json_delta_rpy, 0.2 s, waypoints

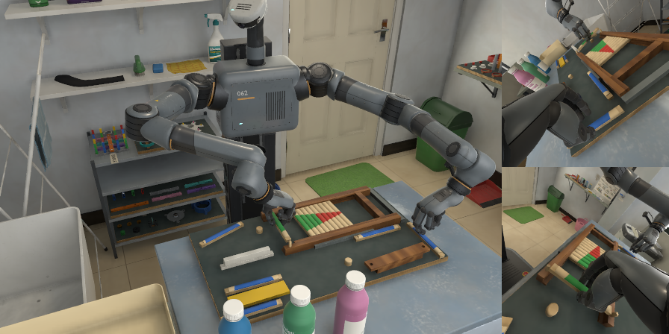R 496 -50 951, -8 -2 -100, -17 99 -1, 12, tips 16 33 123, 25 62 124, 6 62 124, -13 42 57. L 629 361 946, -1 1 -100, -9 100 1, 22, tips 17 -28 124, 25 -67 125, 6 -66 124, -13 -40 66. Base. Camera 1466 -337 1748, -84 18 -52, 23 97 -2

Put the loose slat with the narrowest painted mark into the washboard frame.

{"right": {"position": {"x": 0.9, "y": 0.6, "z": -4.2}, "rotation": {"roll": 0.0, "pitch": -1.5, "yaw": -1.5}, "grip": 0.00, "thumb": {"thumb_x": 0.9, "thumb_y": 6.9, "thumb_z": -1.9}, "index": {"index_x": 0.0, "index_y": -3.8, "index_z": -1.2}, "middle": {"middle_x": 0.0, "middle_y": -3.0, "middle_z": -1.6}, "ring": {"ring_x": 0.2, "ring_y": -0.8, "ring_z": 0.5}}, "left": {"position": {"x": 4.7, "y": -1.0, "z": -21.6}, "rotation": {"roll": 0.0, "pitch": -0.1, "yaw": 0.1}, "grip": 0.22, "thumb": {"thumb_x": -0.9, "thumb_y": -1.1, "thumb_z": 0.0}, "index": {"index_x": -0.3, "index_y": 0.1, "index_z": 0.0}, "middle": {"middle_x": 0.0, "middle_y": 0.4, "middle_z": -0.1}, "ring": {"ring_x": 0.0, "ring_y": 0.0, "ring_z": 0.1}}}
